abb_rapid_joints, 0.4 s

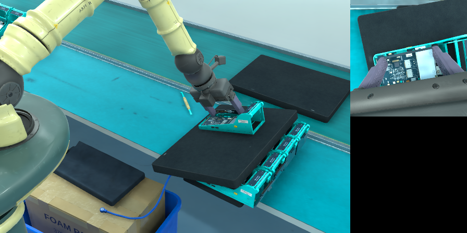R joints 1 61 -20 100 -13 -9 0, 639 -205 89, 43 -32 -84, 4 -93 38, 88. Torso joints 728. Camera -338 -719 836, 67 48 -57, 58 -81 0
MoveAbsJ [1.3,61.5,-20.3,99.5,-13.3,-8.6,-0.5], vmax, fine, tool0;
g_MoveTo 88.2;
Set_torso [727.6];

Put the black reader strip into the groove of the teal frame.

MoveAbsJ [1.6,62.5,-20.1,97.9,-13.2,-8.1,-0.4], vmax, fine, tool0;
g_MoveTo 85.5;
